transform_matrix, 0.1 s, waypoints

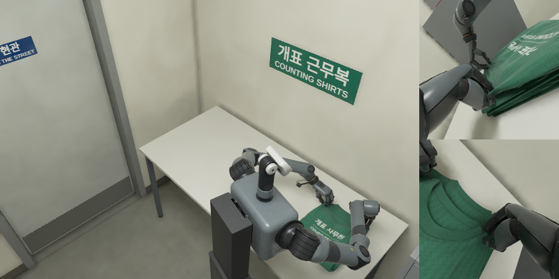R 648 -89 59, -28 -10 -96, 89 35 -29, 11, tips 17 33 123, 25 61 124, 6 61 124, -14 61 121. L 587 118 60, 11 -32 -94, -31 89 -34, 5, tips 17 -36 123, 25 -59 125, 6 -57 124, -13 -56 121. Base. Camera -532 -728 1668, 33 68 -65, 89 -46 -4
right matrix: -0.367 0.888 -0.278 0.648 0.930 0.353 -0.099 -0.089 0.010 -0.295 -0.955 0.059; gripper: 0.011; thumb: 0.017 0.033 0.123; index: 0.025 0.061 0.124; middle: 0.006 0.061 0.124; ring: -0.014 0.061 0.121
left matrix: -0.943 -0.312 0.113 0.587 -0.332 0.887 -0.322 0.118 0.000 -0.341 -0.940 0.060; gripper: 0.005; thumb: 0.017 -0.036 0.123; index: 0.025 -0.059 0.125; middle: 0.006 -0.057 0.124; ring: -0.013 -0.056 0.121
base: 0.000 0.000 0.000

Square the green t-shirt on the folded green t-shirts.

right matrix: -0.367 0.902 -0.226 0.649 0.930 0.359 -0.077 -0.088 0.012 -0.239 -0.971 0.059; gripper: 0.023; thumb: 0.017 0.025 0.123; index: 0.026 0.068 0.124; middle: 0.006 0.067 0.124; ring: -0.015 0.068 0.121
left matrix: -0.943 -0.317 0.105 0.586 -0.334 0.894 -0.298 0.121 0.001 -0.316 -0.949 0.059; gripper: 0.016; thumb: 0.016 -0.028 0.123; index: 0.026 -0.066 0.124; middle: 0.006 -0.065 0.124; ring: -0.014 -0.064 0.121
